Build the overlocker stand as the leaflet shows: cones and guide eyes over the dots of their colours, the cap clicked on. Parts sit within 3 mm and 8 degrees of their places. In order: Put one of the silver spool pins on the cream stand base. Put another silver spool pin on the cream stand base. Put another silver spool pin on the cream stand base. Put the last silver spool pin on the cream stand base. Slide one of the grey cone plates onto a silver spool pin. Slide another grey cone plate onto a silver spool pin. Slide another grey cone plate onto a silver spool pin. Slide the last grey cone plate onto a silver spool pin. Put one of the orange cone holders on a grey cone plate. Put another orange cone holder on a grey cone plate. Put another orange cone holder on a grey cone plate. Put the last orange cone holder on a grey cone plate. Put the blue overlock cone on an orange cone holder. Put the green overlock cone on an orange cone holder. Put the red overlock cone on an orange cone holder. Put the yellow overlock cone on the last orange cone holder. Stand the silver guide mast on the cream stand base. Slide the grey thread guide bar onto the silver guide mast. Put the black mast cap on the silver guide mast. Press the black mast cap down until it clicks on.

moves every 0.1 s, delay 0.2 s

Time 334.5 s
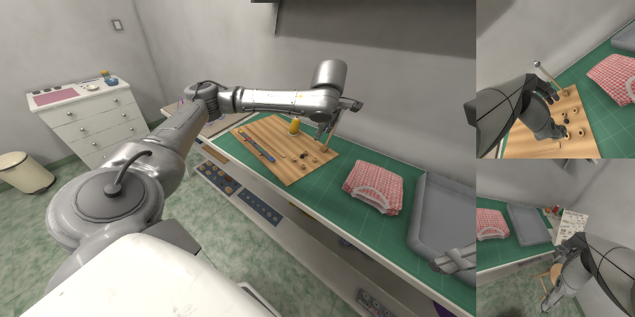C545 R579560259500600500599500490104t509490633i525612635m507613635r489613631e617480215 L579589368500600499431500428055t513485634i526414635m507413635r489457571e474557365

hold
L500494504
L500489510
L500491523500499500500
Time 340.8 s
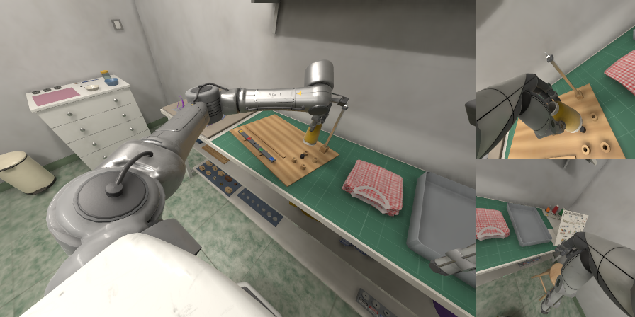C545 R579560259500600500599500490104t509490633i525612635m507613635r489613631e617480215 L580591382501600501432501426038t514476634i525422635m507423635r489453560e475559365

L501504479t500486497
L501505489t500486497
Lt500486497
Lt500486497
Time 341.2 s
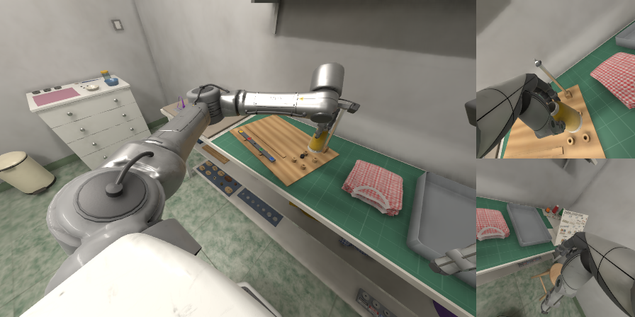C545 R579560259500600500599500490104t509490633i525612635m507613635r489613631e617480215 L581592373501600501431501428038t514476634i526422635m507423635r489453560e476560364

Lt500486497
Lt500486497i500508499
Lt500486497
L500499500t500486497
Lt500486497
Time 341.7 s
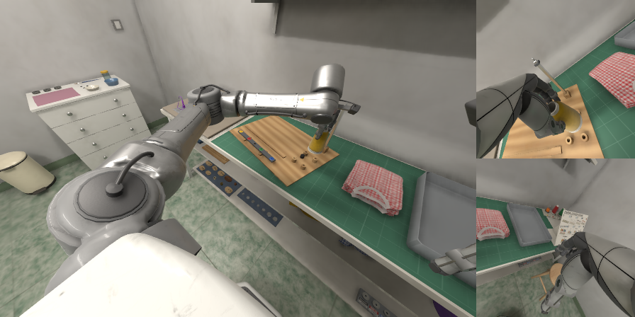C545 R579560259500600500599500490104t509490633i525612635m507613635r489613631e617480215 L581592372500600500431500428038t514476634i526422635m507423635r489453560e476560364

Lt500486497
Lt500486497
Lt500486497
Lt500486497
Lt500486497 B502499497
Lt500486497 B507497489
Lt500486497 B514494477
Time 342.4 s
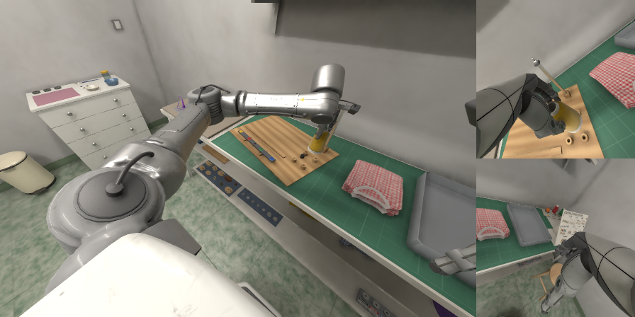C545 R579560259500600500599500490104t509490633i525612635m507613635r489613631e617480215 L581592373500600500431500428038t514476634i527422635m507423635r489453560e476560364

L502500500t500486497 B522490463
Lt500486497 B530486451
L503500499500500501500t500486497 B536483442
L502499498t500486497 B540480434
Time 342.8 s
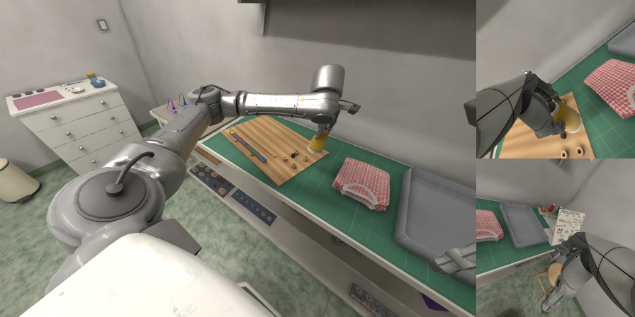C545 R580559259501600500599500490104t509490633i525612635m507613635r489613631e621481214 L582592373501600500431501428038t514476634i527422635m507423635r489453560e482560366

Lt500486497 B543478427
Lt500486497 B546476422
Lt500486497 B548476420
Lt500486497m500506498 B548476420
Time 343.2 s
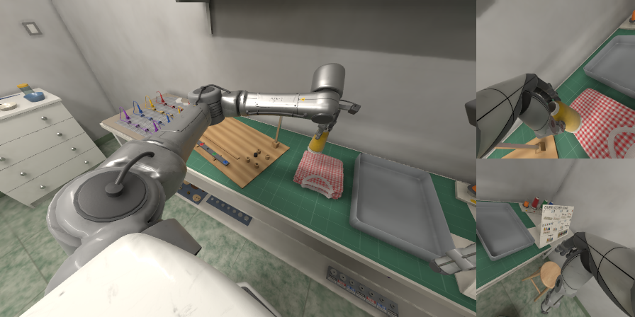C545 R579560259500600500599500490104t509490633i525612635m507613635r489613631e620480212 L581592373500600500431500428038t514476634i527422635m507423635r489453560e483560366

Lt500486497 B546476422
Lt500486497 B543478427
Lt500486497 B539480434
Lt500486497 B534483442
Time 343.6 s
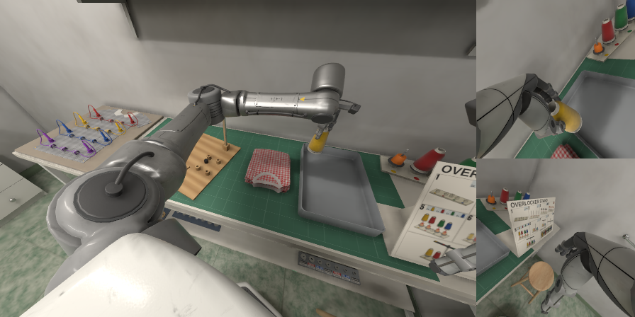C545 R579560259500600500599500490104t509490633i525612635m507613635r489613631e619480212 L581592372500600500431500428038t514476634i527422635m507423635r489453560e481560365

Lt500486497 B529486452
Lt500486497 B522490464
Lt500486497 B514494477
Lt500486497 B506497489
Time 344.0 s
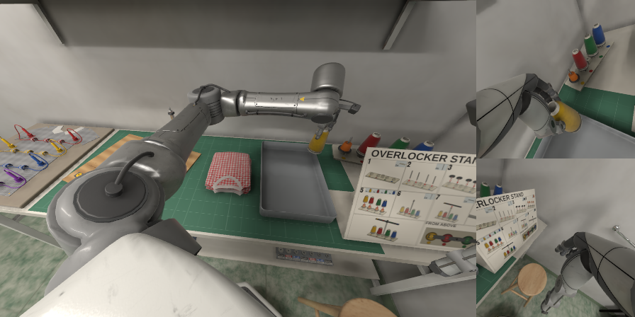C545 R579560259500600500599500490104t509490633i525612635m507613635r489613631e617480214 L581592373500600500431500428038t514476634i527422635m507423635r489453560e477560365

L496497499500500499500t500486497
Lt500486497
Lt500486497
L501501500t500486497
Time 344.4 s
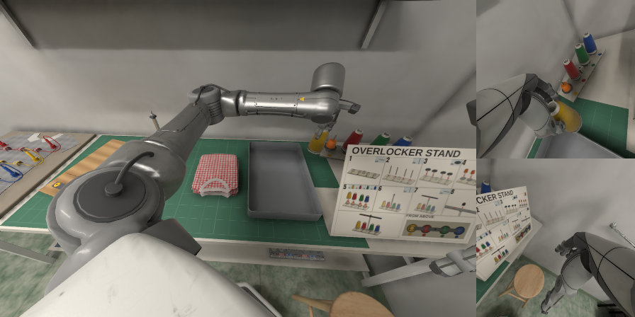C545 R579559259500600500599500490104t509490633i525612635m507613635r489613631e617480215 L581591373500600500431500428038t514476634i527422635m507423635r489453560e475560364

Lt500486497
Lt501486497
Lt501486497
Lt501486497
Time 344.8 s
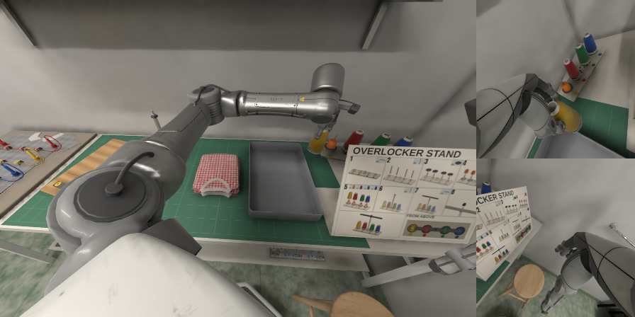C545 R579560259500600500599500490104t509490633i525612635m507613635r489613631e617480215 L581592373500600500431500428038t514476634i527422635m507423635r489453560e476560364

Lt501486497
Lt501486497
L501496500t501486497
L504489502t501486497
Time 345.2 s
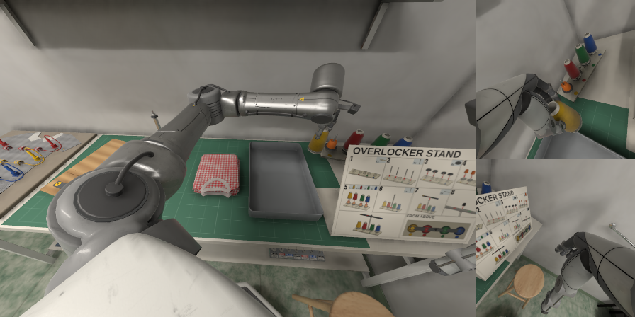C545 R579560259500600500599500490104t509490633i525612635m507613635r489613631e617480215 L581592373500600500431500428038t514476634i527422635m507423635r489453560e476560364

L511484508t501486497
L522485516t501486497i498508498
L533489523t501486497
L540492529t501486497
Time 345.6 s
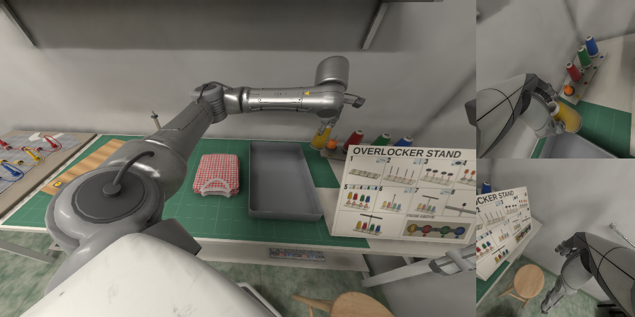C545 R579560259500600500599500490104t509490633i525612635m507613635r489613631e617480215 L586587377500600500431500428038t514476634i526422635m507423635r489453560e481557364

L543493531t501486498i499508499
L543493531t501486498
L541494530t501486497
L536497527t501486497
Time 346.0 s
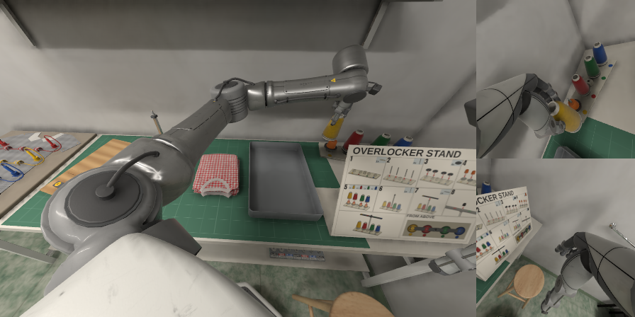C545 R579560259500600500599500490104t509490633i525612635m507613635r489613631e617480215 L603585389499600499431498428038t514476634i526422635m507423635r489453560e499554358

L527503520t501486497
L516511512t501486497
L507513506t501486497
L501509502t501486497e505503497
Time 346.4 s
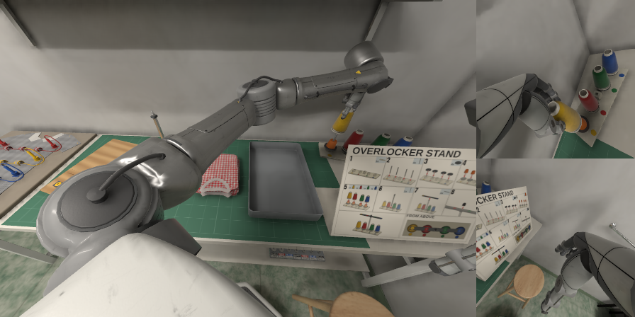C545 R579560259500600500599500490104t509490633i525612635m507613635r489613631e617480215 L615586398499600499431499428038t514476634i526422636m507423635r489453560e515551349

L499503500t501486497
L498499499501500499500t501486497
Lt501486497
L499499499t501486497
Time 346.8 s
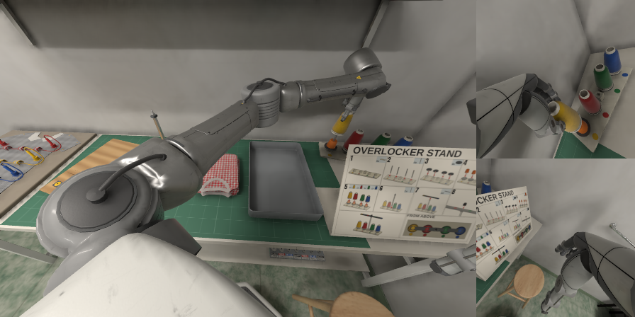C545 R579559259500600500599500490104t509490633i525612635m507613635r489613631e617480215 L616589399500600500431500428038t514476634i526422636m507423635r489453560e515552349

Lt501486497
Lt501486497
L498501498t501486497
L498506499t501486497
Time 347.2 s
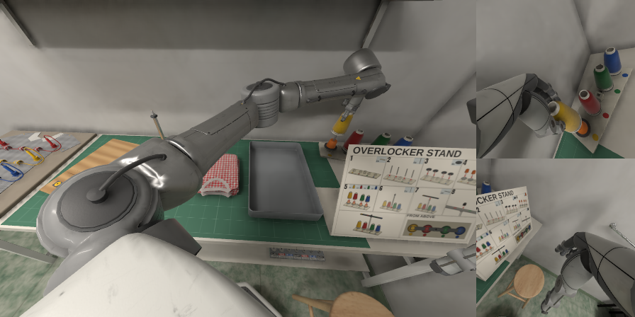C545 R579559259500600500599500490104t509490633i525612635m507613635r489613631e617480215 L616589399500600500431500428038t514476634i526422636m507423635r489453560e515552349

L498514499499500499500t501486497
L499522499t501486497
L499527499t501486497
L498530499500500499500t501486497
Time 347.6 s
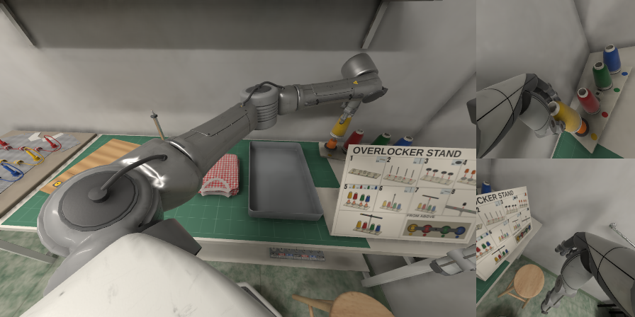C545 R579559259500600500599500490104t509490633i525612635m507613635r489613631e617480215 L616594399501600499431500428038t514476634i526422636m507423635r489453560e514556350

L498527499t501486497
L498521500t501486497
L498514499t501486497
L499506499t501486497
